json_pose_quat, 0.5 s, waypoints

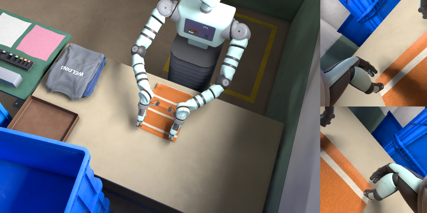R 638 -139 844, 0 0 -100, 100 -1 0, 29, tips 12 19 104, 18 60 105, 3 61 106. L 646 69 845, 0 0 -100, -100 0 0, 29, tips 13 -19 105, 17 -60 106, 4 -60 106. Base. Camera 1431 209 2671, -45 -14 -88, -37 93 5
{"right": {"position": [0.638, -0.139, 0.844], "rotation": [0.001, -0.709, -0.705, 0.002], "gripper": 0.029, "thumb": [0.012, 0.019, 0.104], "index": [0.018, 0.060, 0.105], "middle": [0.003, 0.061, 0.106]}, "left": {"position": [0.646, 0.069, 0.845], "rotation": [0.002, 0.707, -0.707, -0.001], "gripper": 0.029, "thumb": [0.013, -0.019, 0.105], "index": [0.017, -0.060, 0.106], "middle": [0.004, -0.060, 0.106]}, "base": [0.000, 0.000, 0.000]}

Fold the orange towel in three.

{"right": {"position": [0.639, -0.138, 0.841], "thumb": [0.012, 0.019, 0.105], "index": [0.018, 0.060, 0.106]}, "left": {"position": [0.646, 0.069, 0.842], "rotation": [0.001, 0.707, -0.707, 0.001], "thumb": [0.013, -0.018, 0.105]}}
